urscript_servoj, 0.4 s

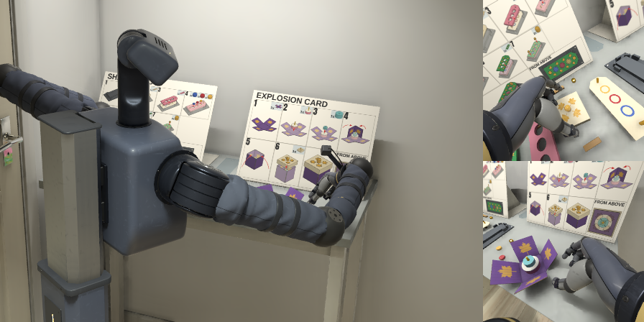R joints 64 21 -55 60 96 -64 -2, 638 -22 60, -37 49 -79, 80 60 0, 30, tips 15 15 125, 15 78 125, 6 43 74, -10 40 66, -21 39 60. L joints 51 112 -76 118 77 -25 46, 390 504 52, 11 -25 -96, -92 -39 0, 64, tips 15 7 124, 15 -100 125, 6 -43 74, -10 -40 66, -21 -39 60. Torso joints 652. Base. Camera -809 -1343 921, 62 70 -36, 76 -65 4
servoj([1.1152, 0.3662, -0.9598, 1.0532, 1.6717, -1.1117, -0.0283]) # right
rq_move(174) # right
set_thumb([0.015, 0.015, 0.125]) # right
set_index([0.015, 0.078, 0.125]) # right
set_middle([0.006, 0.043, 0.074]) # right
set_ring([-0.010, 0.040, 0.066]) # right
set_little([-0.021, 0.039, 0.060]) # right
servoj([0.8936, 1.9590, -1.3336, 2.0533, 1.3468, -0.4318, 0.8101]) # left
rq_move(86) # left
set_thumb([0.015, 0.007, 0.124]) # left
set_index([0.015, -0.100, 0.125]) # left
set_middle([0.006, -0.043, 0.074]) # left
set_ring([-0.010, -0.040, 0.066]) # left
set_little([-0.021, -0.039, 0.060]) # left
set_torso([0.652])
set_base([0.000, 0.000, 0.0000])

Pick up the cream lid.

rq_move(175) # right
set_thumb([0.015, 0.016, 0.125]) # right
set_middle([0.006, 0.044, 0.075]) # right
servoj([0.8856, 1.9128, -1.4085, 2.0281, 1.2084, -0.3703, 0.9144]) # left
set_base([0.000, 0.000, 0.0001])
